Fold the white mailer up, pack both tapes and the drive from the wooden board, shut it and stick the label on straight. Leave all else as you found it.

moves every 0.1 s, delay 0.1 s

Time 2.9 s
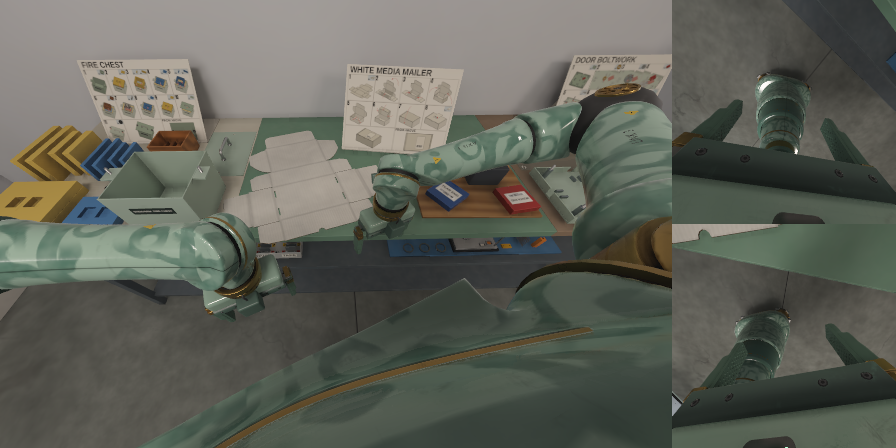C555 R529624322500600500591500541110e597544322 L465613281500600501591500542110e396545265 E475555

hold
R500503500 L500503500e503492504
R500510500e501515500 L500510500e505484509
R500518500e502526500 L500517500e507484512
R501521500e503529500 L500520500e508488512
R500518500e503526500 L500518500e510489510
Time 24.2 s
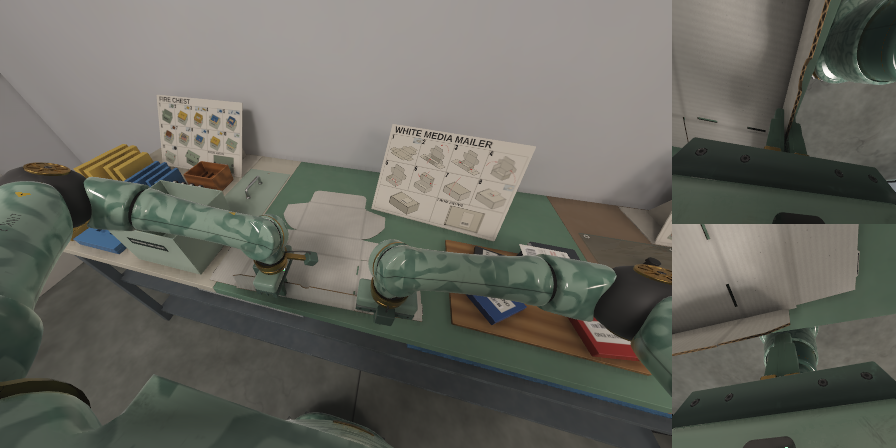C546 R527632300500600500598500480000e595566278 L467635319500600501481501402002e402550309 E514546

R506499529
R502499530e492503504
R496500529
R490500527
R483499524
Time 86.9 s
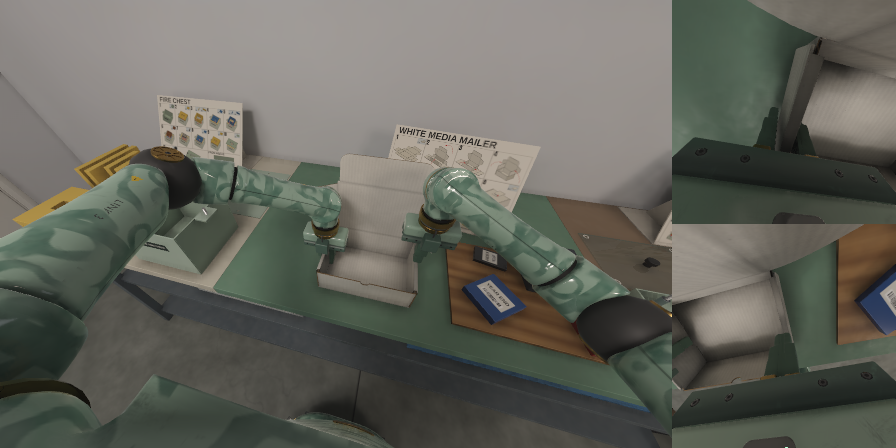C546 R553617331500600500597500475000e595576273 L495639346500600500597500476020e436550320 E514546

hold
L499487499
L499468500
L500454500
L500450500
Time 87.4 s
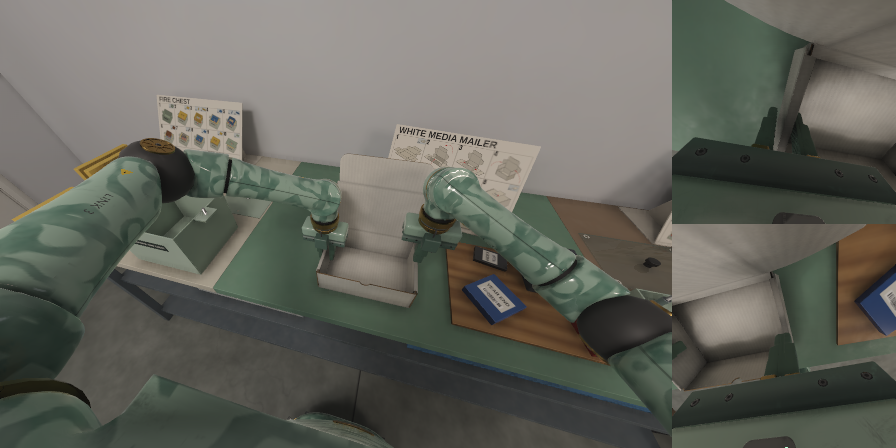C546 R553617331500600500597500475000e595575273 L495631346500600500597500476020e435547320 E514546

L500461500
L500482499
L500496499
hold
L500499500500501500480
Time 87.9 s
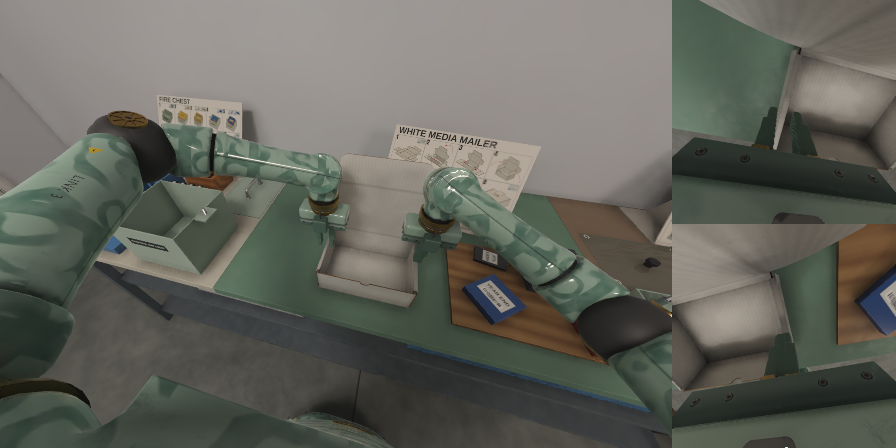C546 R553617331500600500597500475000e595575273 L495618346500600500597500476020e432538320 E514546

hold
hold
hold
L501503499
L502508498
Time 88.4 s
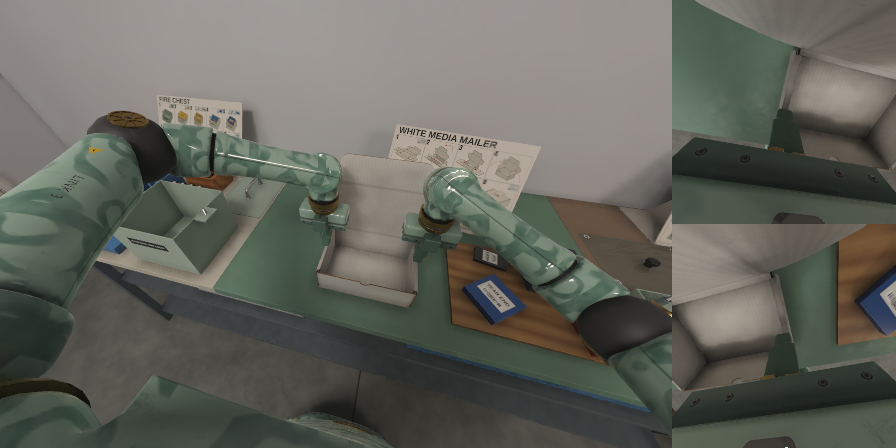C546 R553617331500600500597500475000e595575273 L495618346500600500597500475000e432538320 E514546

L502510499
L501509499
L500508499
L499511500
L499514500
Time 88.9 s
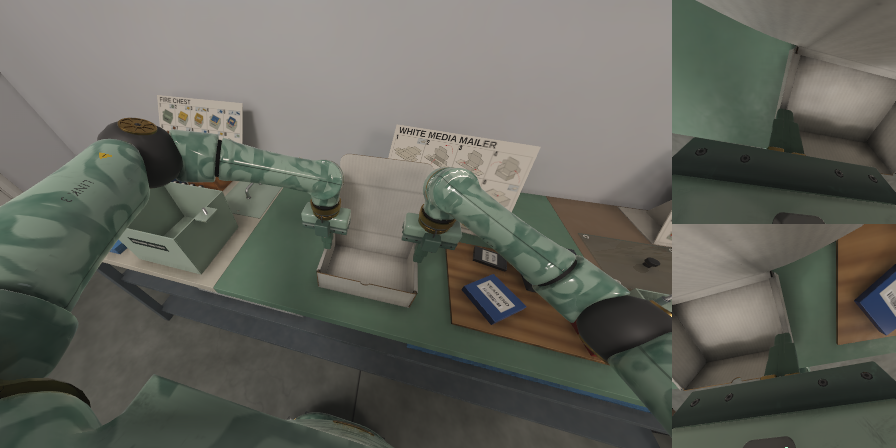C546 R553617331500600500597500475000e595576274 L496621346501600500597499475000e433540321 E514546

L499517500
L499518500
L498518500
L500501502500500500510
L500501502500500500505
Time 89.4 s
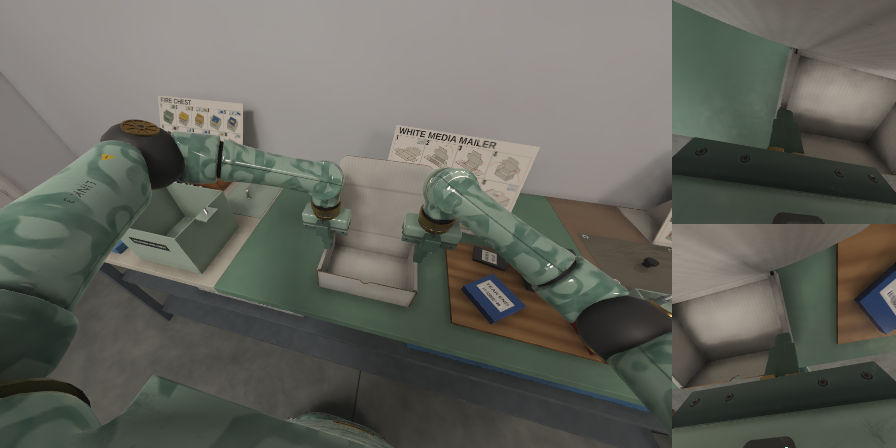C546 R553617331500600501597500475000e595576274 L496622347500600501597500475000e434540322 E514546

hold
hold
hold
R511494494500508500500 L498490497500505499500
R523489488500516500510 L496478494501511498500
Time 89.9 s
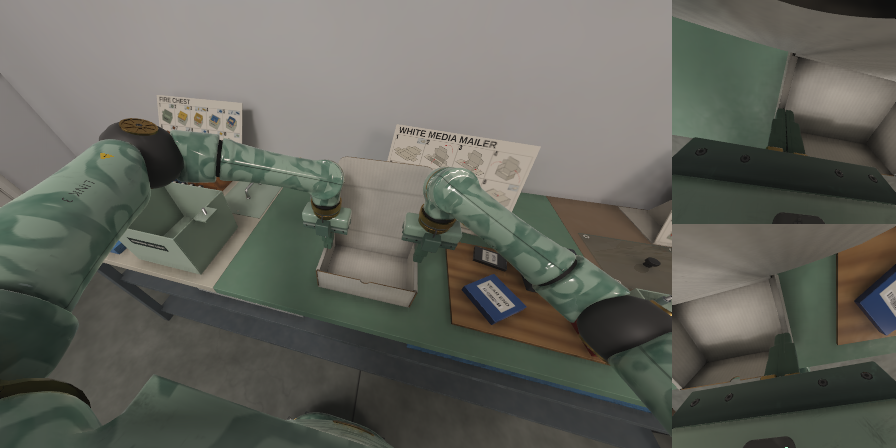C546 R553617330500600500596500473000e595575273 L496621346501600501597499474000e433540321 E514546

R529490485500519500509 L497473494502515496500
R531495483499519500540 L496476495502517496500
R532498484499519501540 L494480497502517497500
R533500485500519500540e524498478 L494480498502517497500
R533500485500519500540e521499478 L493480498502518496500
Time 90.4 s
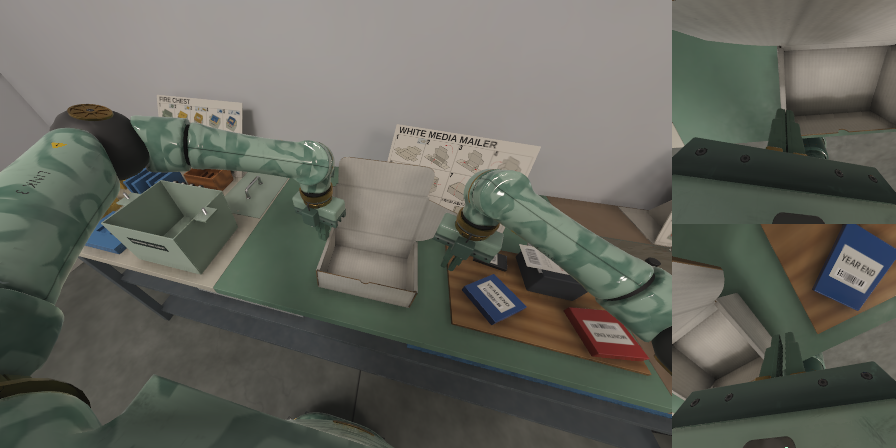C546 R570613323500600501581501441022e610571265 L493609344507600503585495447000e425535319 E514546

R534500487499518500540 L492480498502518496506
R534500490499518500540 L491481499502517496500
R535501493500519500534 L490482500502517496510
R535504495500519500500 L490481501502517497500
R534508496500518500500 L490481503502517497509
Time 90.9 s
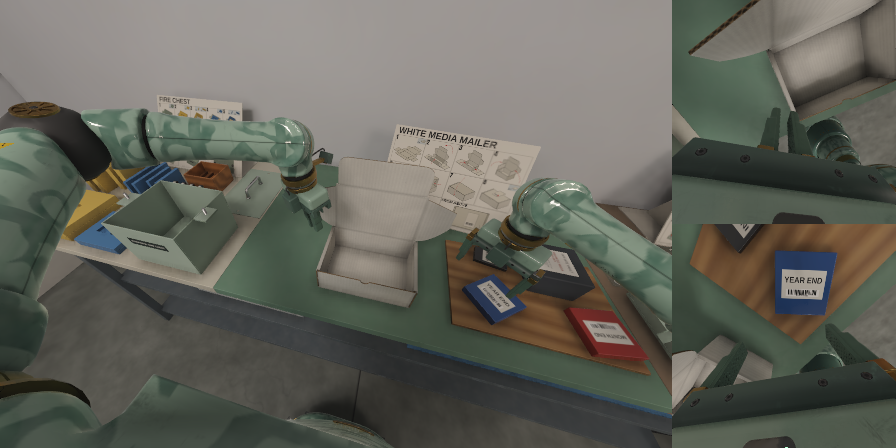C546 R589614317500600501555501416110e620569253 L489598344516599504562493422012e414533315 E514546

R534517496500515500500 L491483505502517496500
R531523495500511500500 L492484509502517496509
R519516496e501509490 L494485513502517496500
R507505499 L495487515502517497508
L496490517502517497500
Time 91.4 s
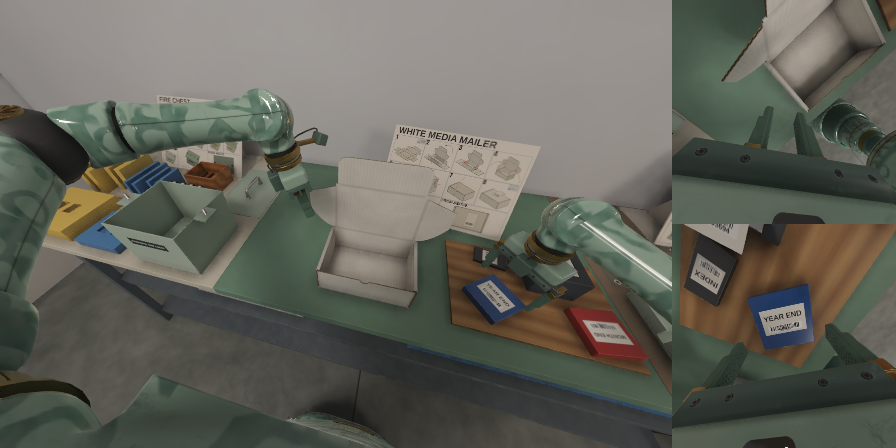C546 R603622315500600500537500407110e624571246 L484589348524597501533493406038e408534313 E514546

L498492519502517496507
L500494519502517496500
L501495519503517496500
L501496520503517496500
L501496521503517496500
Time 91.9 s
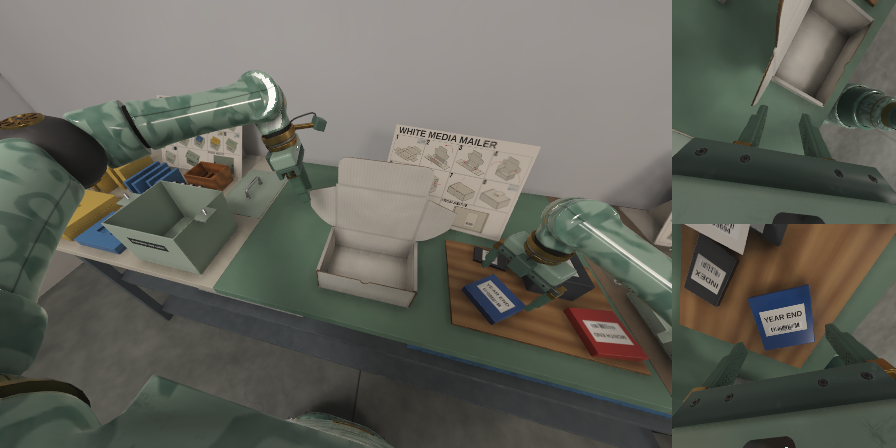C546 R603622315500600500537500407110e624571246 L484585359530595496500496400045e411536314 E514546

L501497523503517497500
L501496523502514497500
R500500499 L501497514501508498500
L501499504
hold
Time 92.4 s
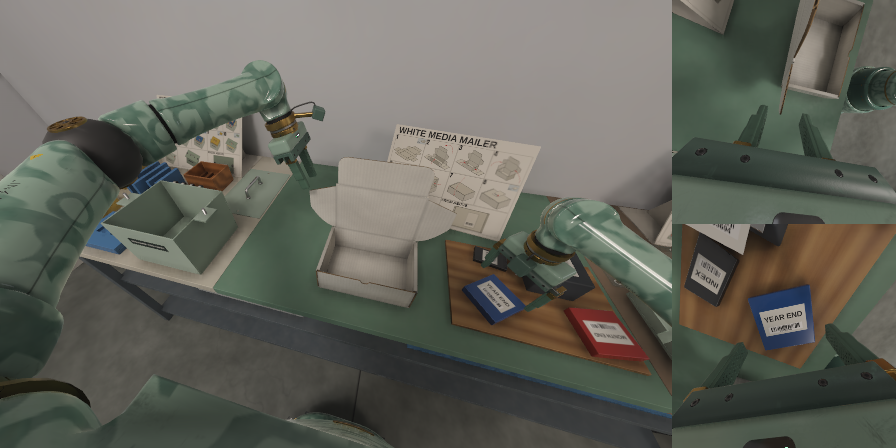C546 R603622315500600500537500407110e624571245 L484584369533594491476499403045e420538318 E514546

L500500499501500500500
hold
hold
R501509500500501500500
R503519501500502500500
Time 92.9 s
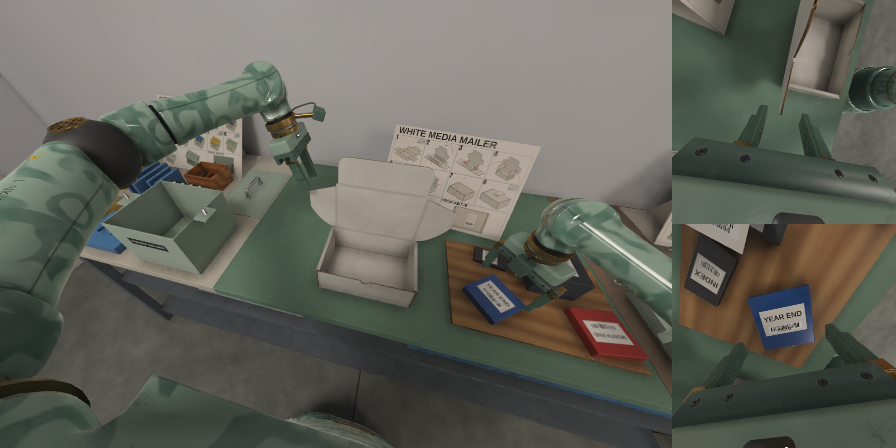C546 R603623315500600500537500407110e624571245 L484584369533594492476500403045e420539318 E514546

R504523501500502500500
R504522501
R502521500
R500519500
R500519500
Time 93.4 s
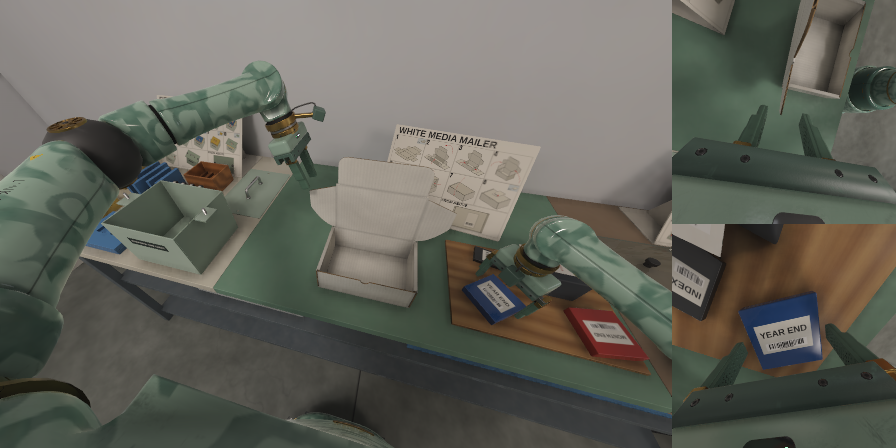C546 R605635316500600500535500406110e621576245 L484584369533594492476500403045e420539318 E514546

R500518500
R500511499
R500503499
hold
hold
R500499500500501500480
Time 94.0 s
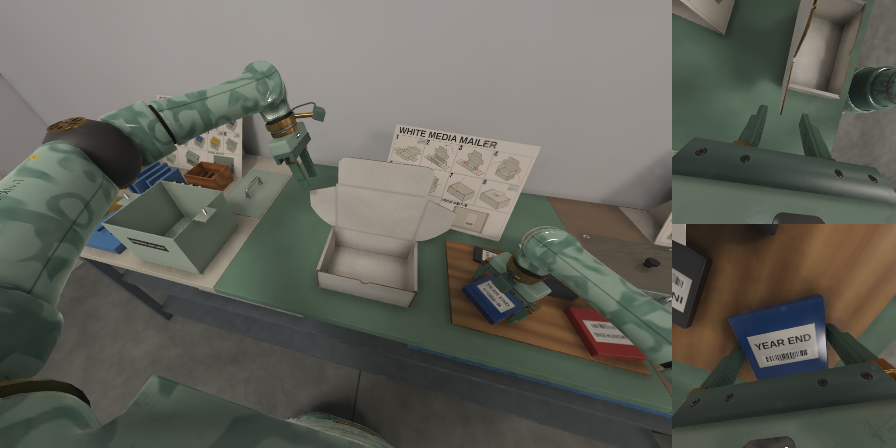C546 R605641316500600500535500406110e620580245 L484584369533594492476500403045e420539318 E514546

hold
hold
hold
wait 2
R500477499500499500500
R499455499500497500500
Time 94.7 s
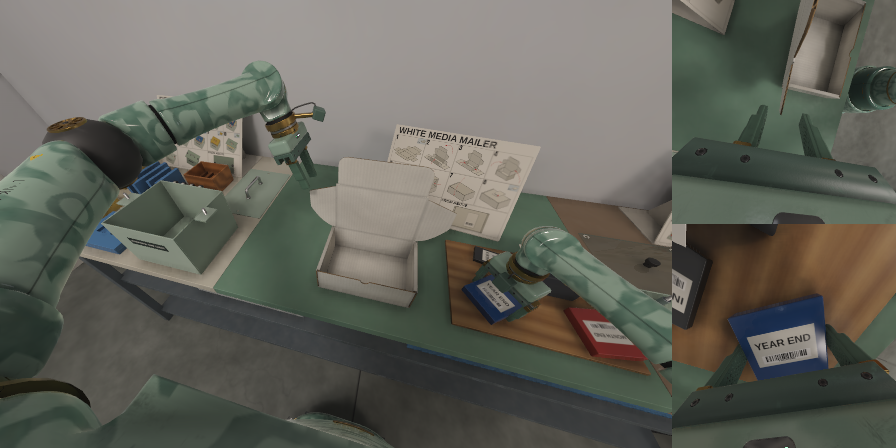C546 R605641316500600500535500406102e620579245 L484584369533594492476500403045e420539318 E514546

R497449499500491500500
R493453499500485500500 L499499499
R480462499500482500500
R467473499499481500500
R458485501499481500500
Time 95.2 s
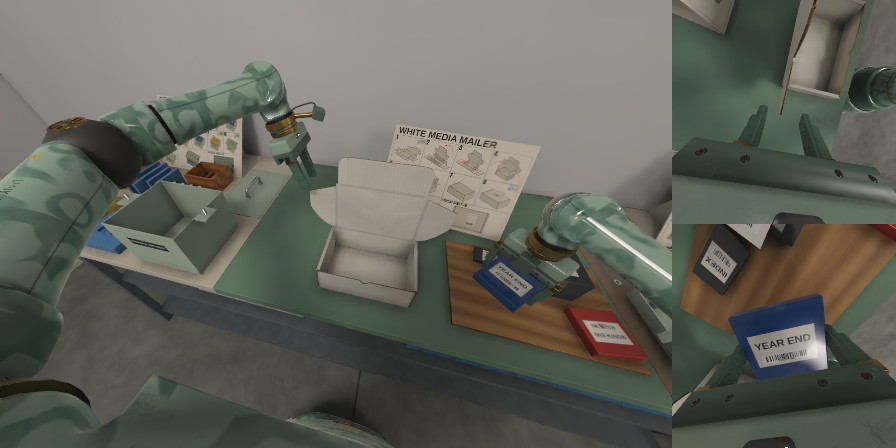C546 R601618316500600501552501415102e624570247 L484584369533594492476500403045e420539318 E514546

R454494502500481500500e485506520
R454499505500482500500e481509522
R454499508500482500500e478508524
R455499512500482500500
R456500515500482500500
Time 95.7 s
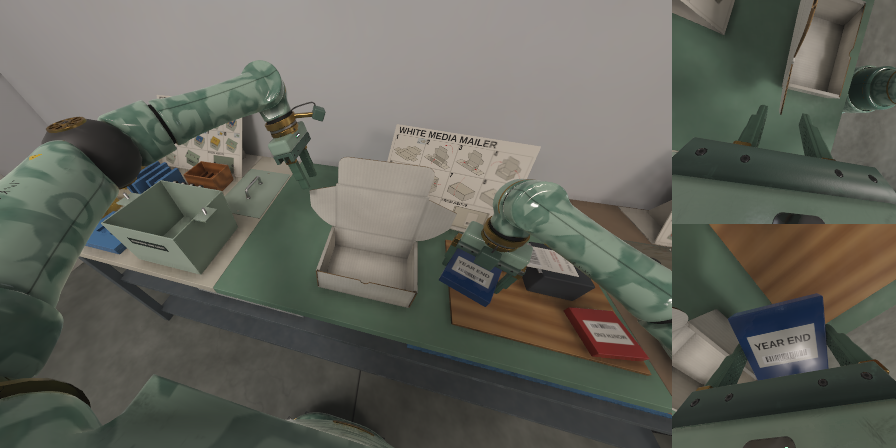C546 R577615318500600500579500438102e616572258 L484584369533594492476500403045e420539318 E514546

R456500517500481501500
R457500518501482501500
R457500518501484500500e463506523
R455500518501487500500
R453500519501493500500
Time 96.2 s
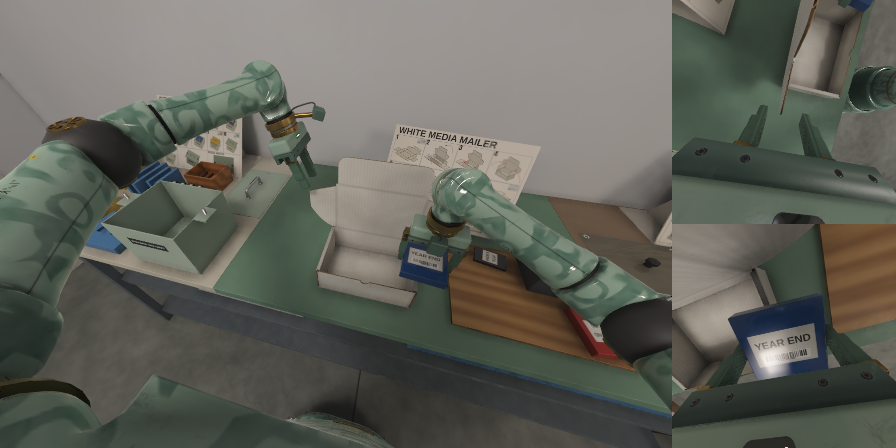C546 R553615327500600500595500468102e598574272 L484584369533594492476500403045e420539318 E514546

R451500520
R451500520
R454500519
R471499511e469499507
R490499503e489502501
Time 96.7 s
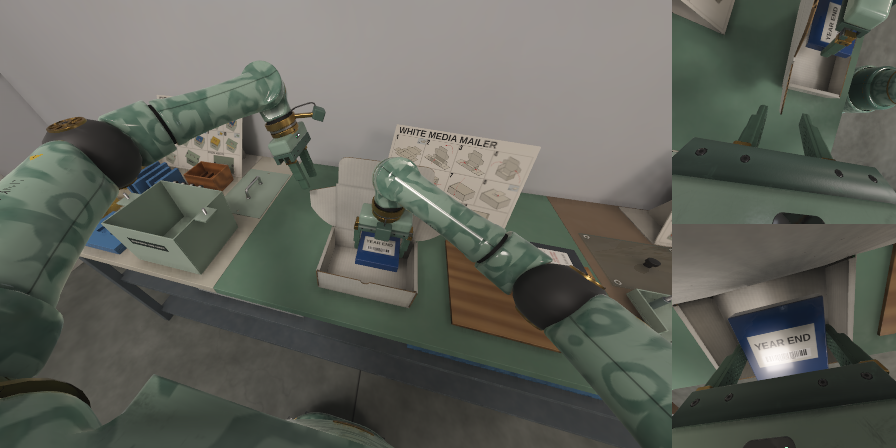C546 R527616338500600499597500474102e573571283 L484584369533594492476500403045e420539318 E514546

R501500500501500501500
hold
R500499499
R499501499
R500514499
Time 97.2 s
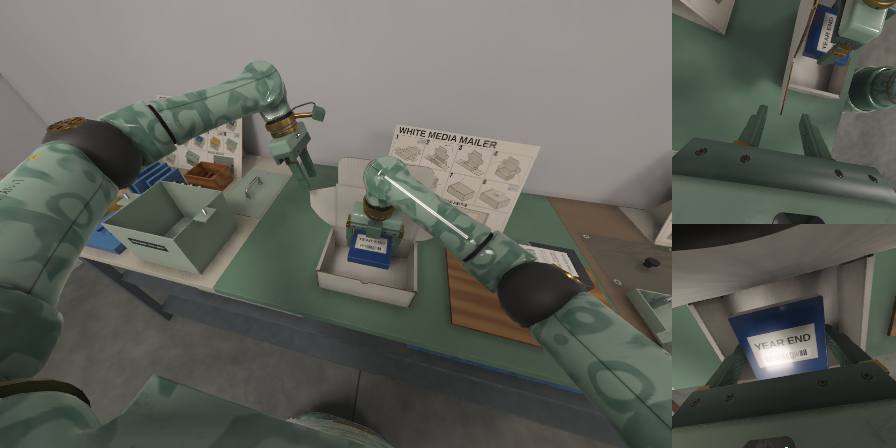C546 R525617339500600501597501474102e571572283 L484584369533594492476500403045e420539318 E514546

R500529499
R500535499
R500535499
R500532499
R500529499
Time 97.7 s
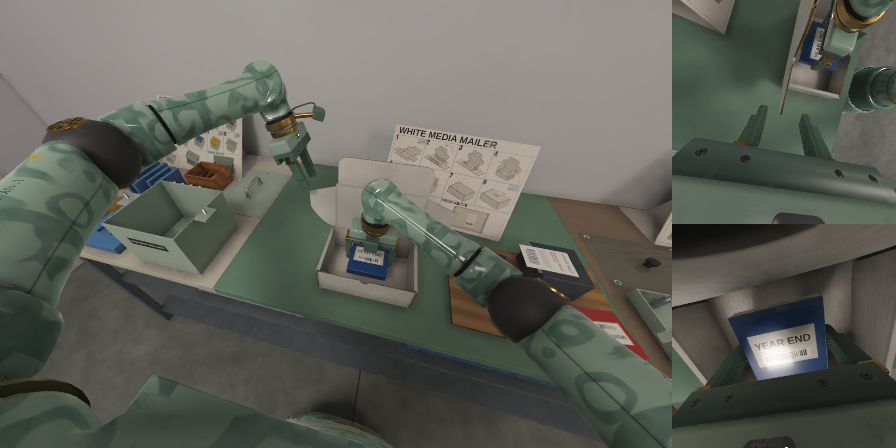C546 R525631339500600500597500474102e568578281 L484584369533594492476500403045e420539318 E514546

R500523500
R500517500
R500508500
R500502499500500500510
hold
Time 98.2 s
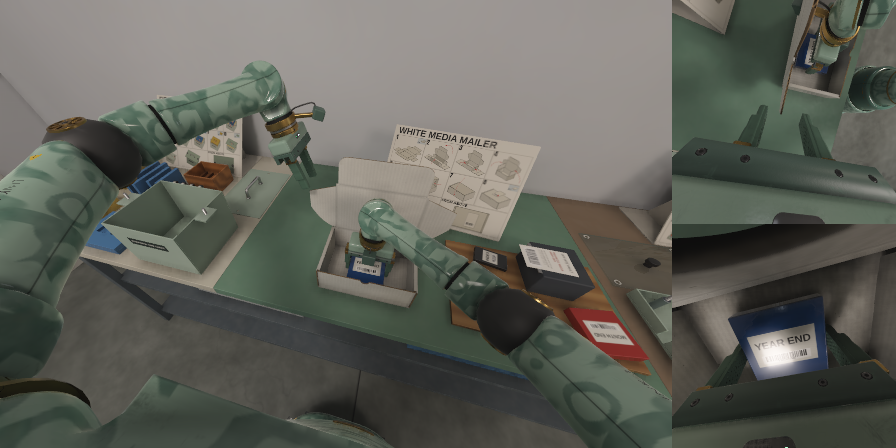C546 R525643339500600500597500474102e565582279 L484584369533594492476500403045e420539318 E514546

hold
hold
R500496500
R500477499
R501457498
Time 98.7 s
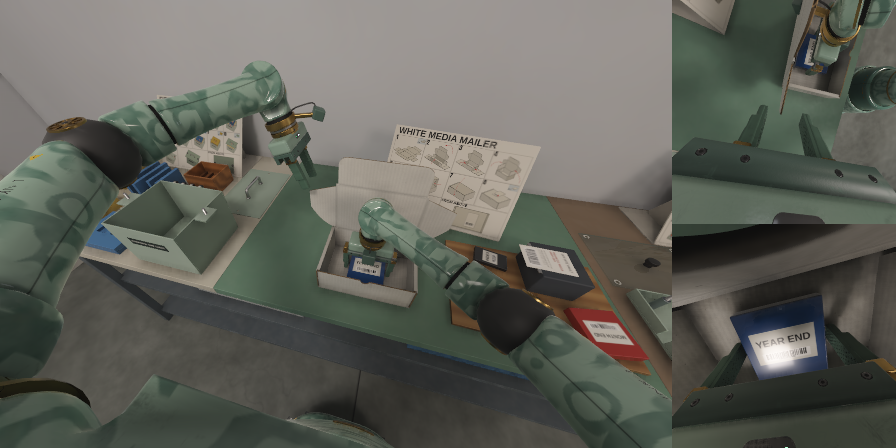C546 R525641339500600500597500474110e565582279 L484584369533594492476500403045e420539318 E514546

R506448497
R511449495
R524459491
R537471487499499499500
R547484483499498499500
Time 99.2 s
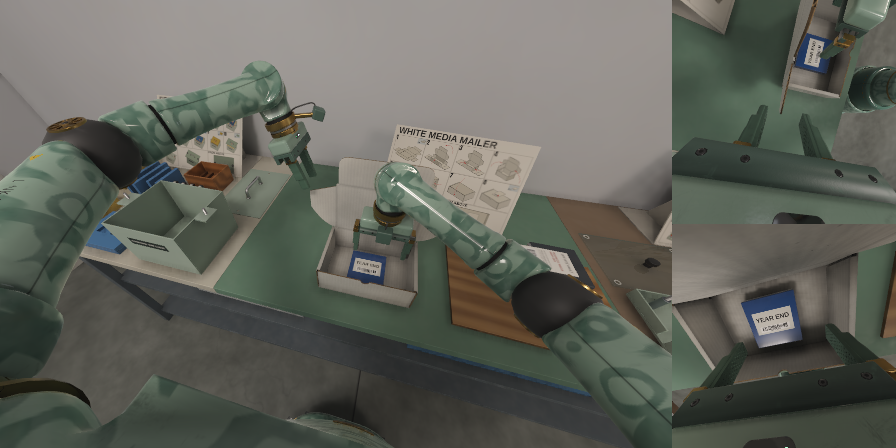C546 R532617336500600501597501474110e576575281 L484584369534594492476500403045e420539318 E514546

R551493482499498500500
R551499481499498500500
R551500481499498500500e539503475
R551500481499498500500e536503473
R552500481499498499500e534501472
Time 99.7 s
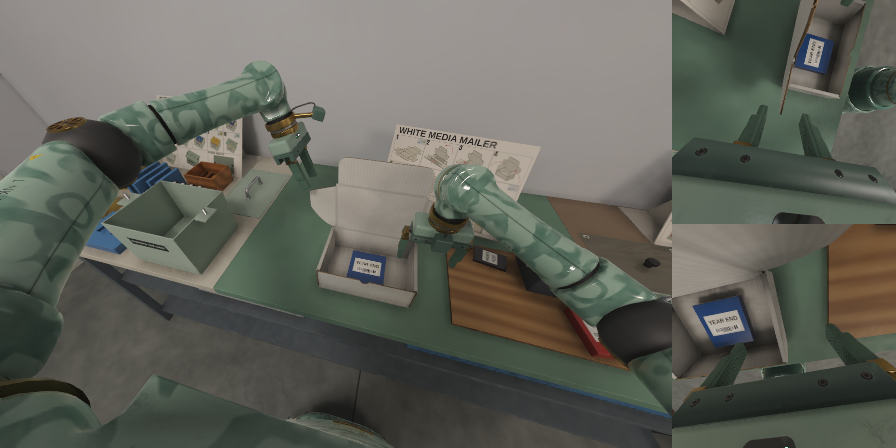C546 R559614327499600501598501478110e600574271 L484584369534594492476500403045e420539318 E514546

R552500481499498499500e532500471
R552500482e530499470
R552501482499498500500e527498469
R551500482e524497469
R550500482500498499500e521496469
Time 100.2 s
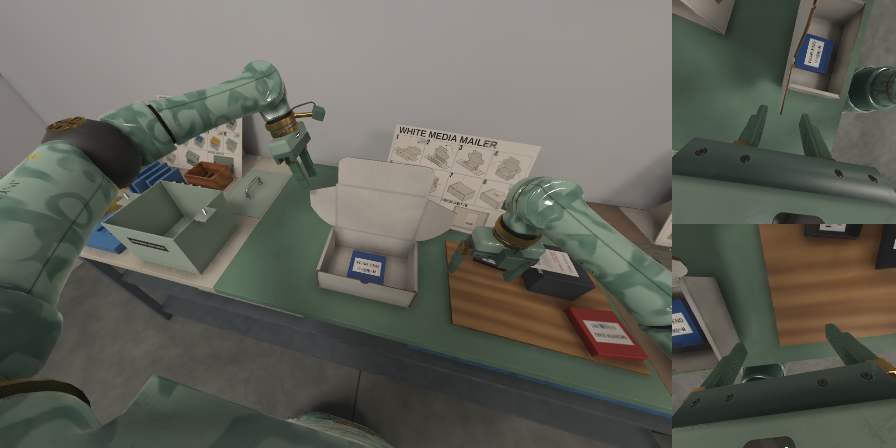C546 R587614317499600500598501482110e617574255 L484584369533594492476500403045e420539318 E514546

R551500482500498499500e519496470
R551500482500498499500e517495471
R550500482499498500500e515494472
R550499482500498500500e513493474
R551500482500498499500e511494476
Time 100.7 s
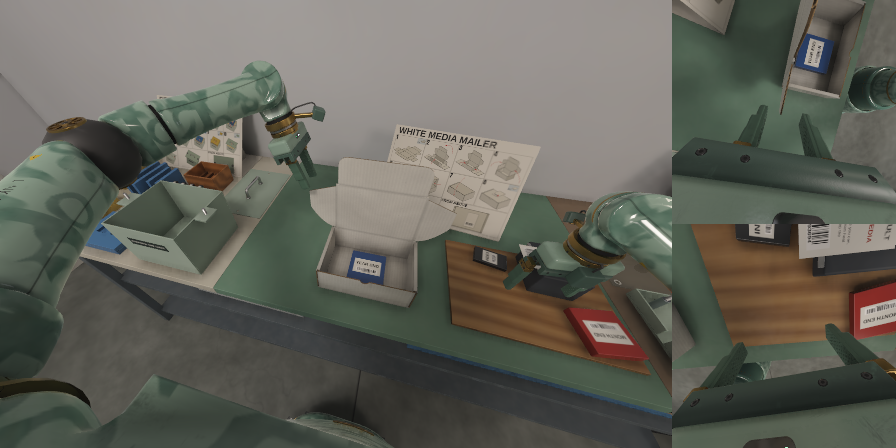C546 R615614307499600500599501486110e627572238 L484584369533594492476500403045e420539318 E514546

R551500482500498499500e509494479
R550500483500498499500
R550503483
R549508483500499499500
R546517485
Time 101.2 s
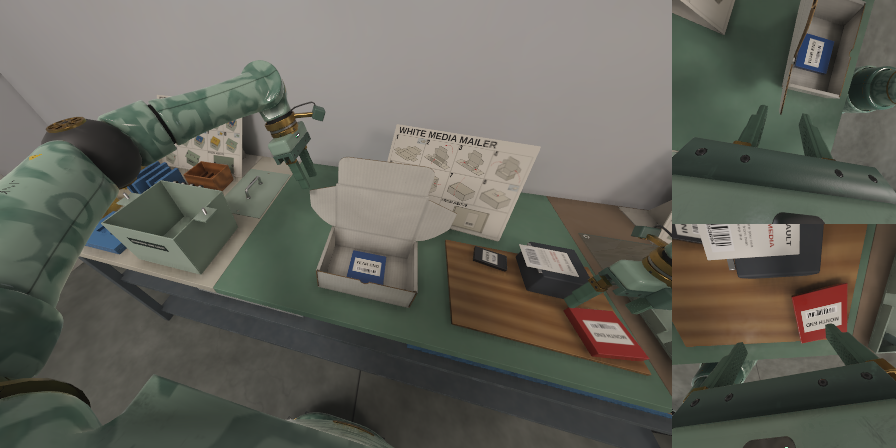C546 R642615298499600501599501489110e632568227 L484584369533594492476500403045e420539318 E514546

R541523488
R524516493
R507505498
hold
R499500500
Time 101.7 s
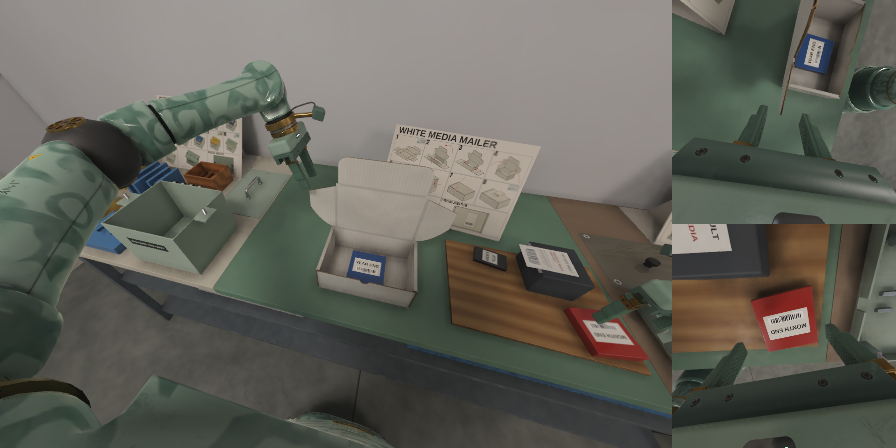C546 R656622293500600500599500490110e632570225 L484584369533594492476500403045e420539318 E514546

R500502500
R501510500
R503518500
R503523499
R503523499
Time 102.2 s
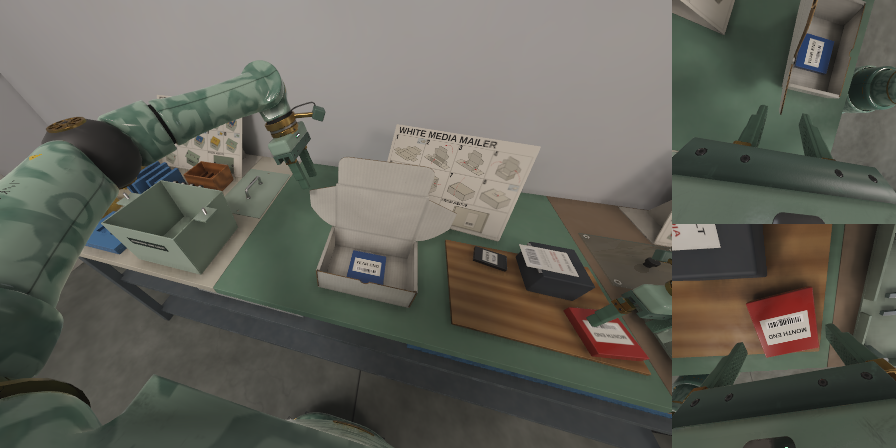C546 R657628293500600500599500490110e631571226 L484584369533594492476500403045e420539318 E514546

R502521500
R501520500
R500519500
R500518500
R500511500
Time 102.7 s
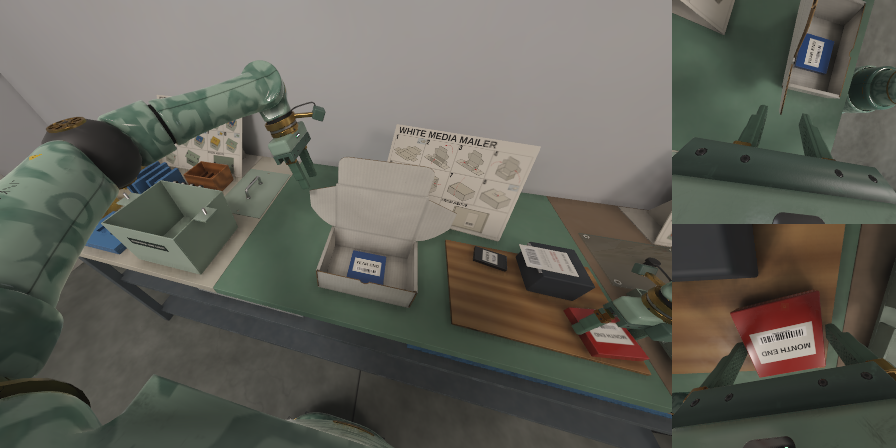C546 R658640293500600500599500490110e628576228 L484584369533594492476500403045e420539318 E514546

hold
hold
R499499499500500500480
hold
hold
hold
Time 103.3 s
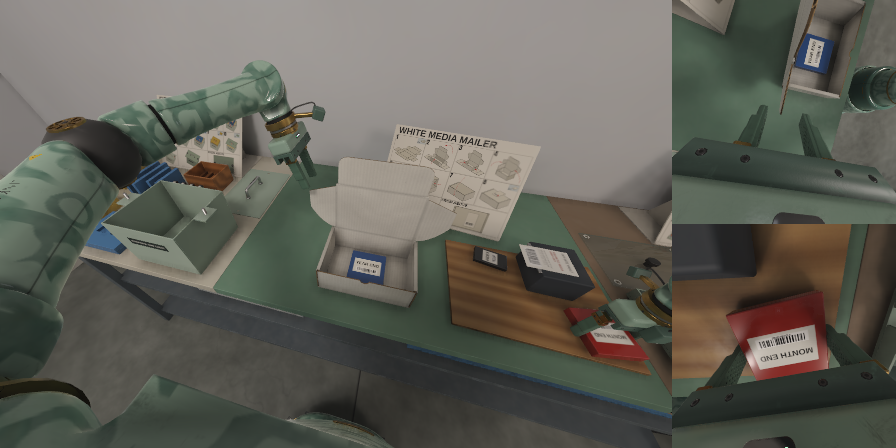C546 R658641293500600500599500490102e627577228 L484584369533594492476500403045e420539318 E514546

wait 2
R500477500
R499455500
R496444500500501500500
R490448502e508483497
R476461507500502501500
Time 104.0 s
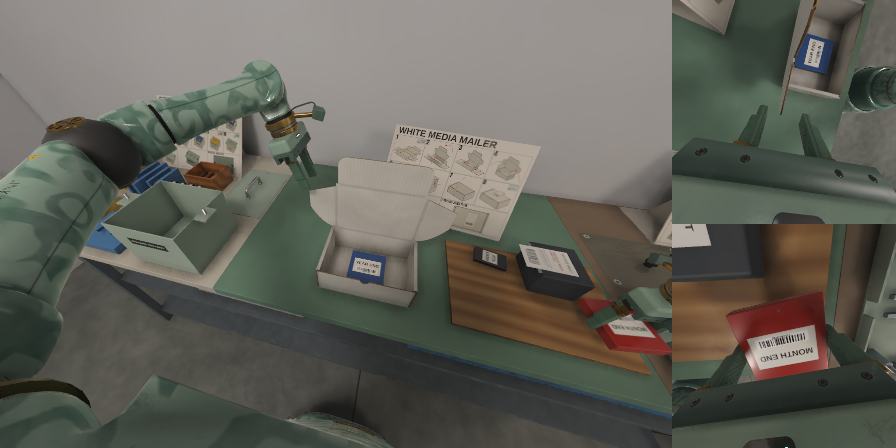C546 R657626294500600501599500489102e631571225 L484584369533594492476500403045e420539318 E514546

R461476512
R453488515499502500500
R449496517500503500500
R448499517500502501500
R448499517500502501500
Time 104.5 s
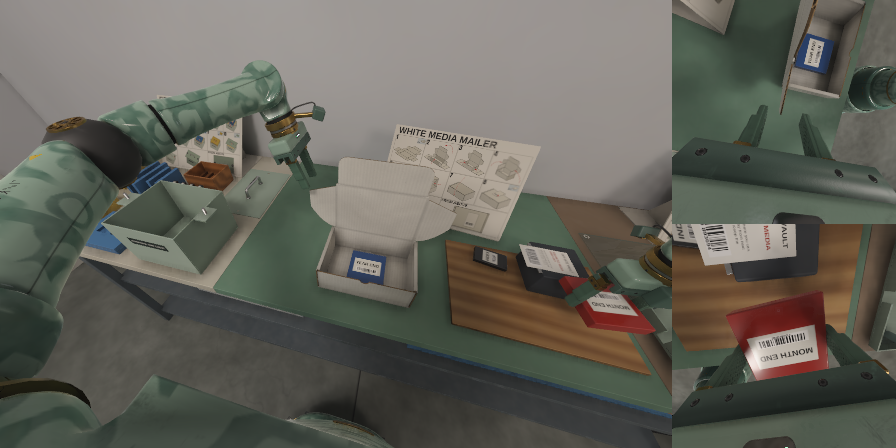C546 R637615300501600500599499485102e631569228 L484584369533594492476500403045e420539318 E514546

R449499517500502501500e490509521
R449499516500502501500e488510523
R449499516500502501500
R449500517500502501500
R449500517501502500500
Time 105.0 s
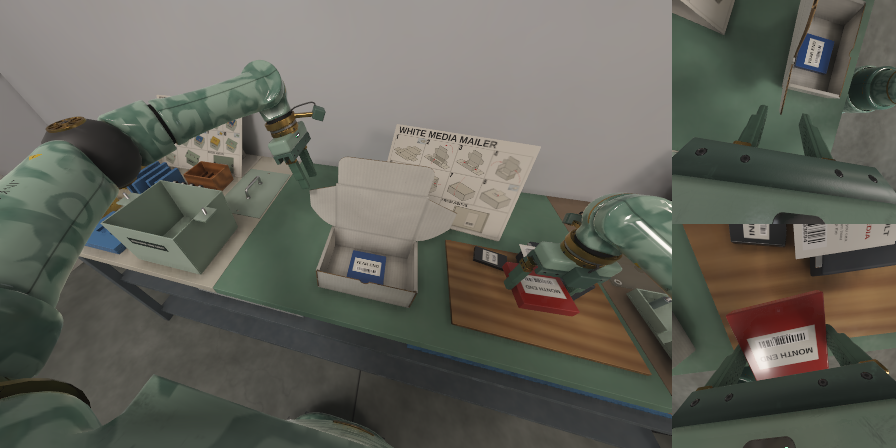C546 R609615310500600500598500481102e626573240 L484584369533594492476500403045e420538318 E514546

R450499516501502500500
R450499516500502501500e478506529
R449499516500502501500e474506530
R449500517500502500500
R450500517501502500500
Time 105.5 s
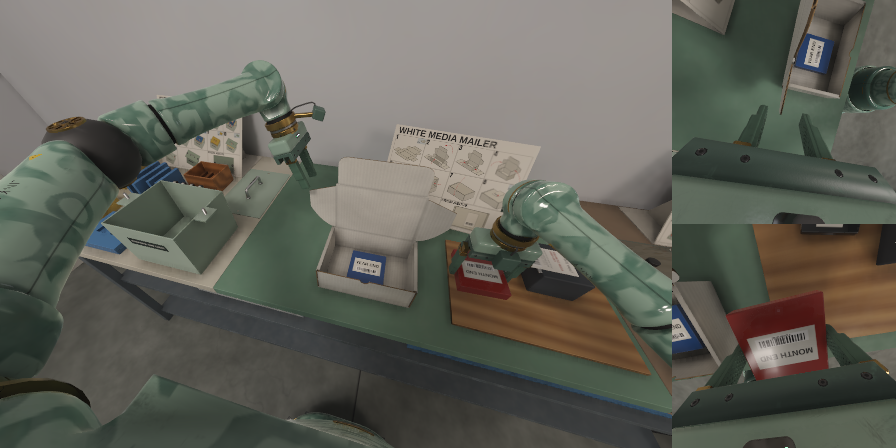C546 R582616319500600500597500477102e614576256 L484584369533594492476500403045e420539318 E514546

R450499516
R450499516500501501500e467502527
R450499516e463502526
R450499517e461500524
R450499517e459498521
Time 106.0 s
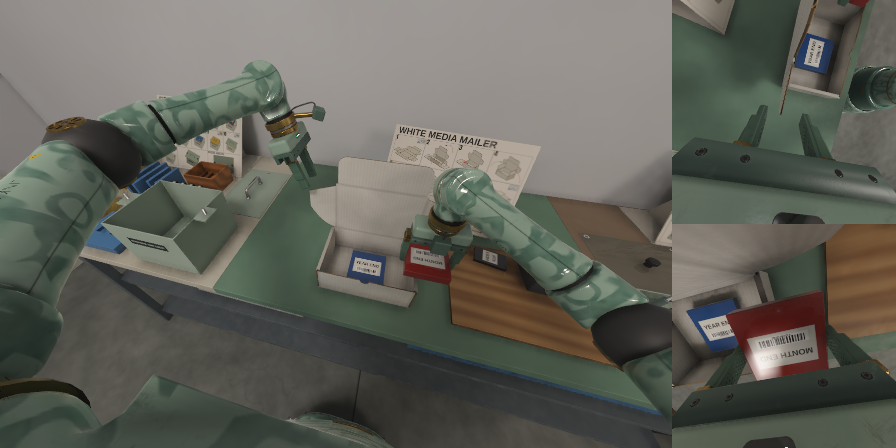C546 R554616329500600499597500474102e597576272 L484584369533594492476500403045e420539318 E514546

R449499517
R449499516
R453499515
R471499510
hold
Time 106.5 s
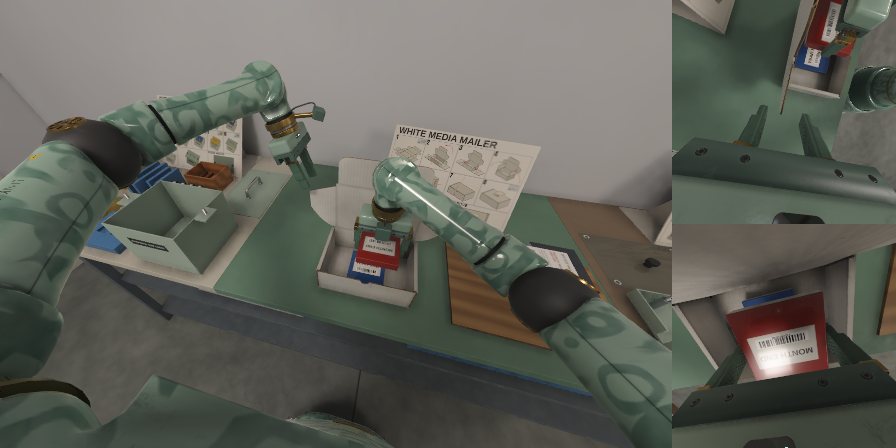C546 R527616338500600499597499474102e573573283 L484584369533594492476500403045e420539318 E514546

hold
hold
hold
hold
R500516500
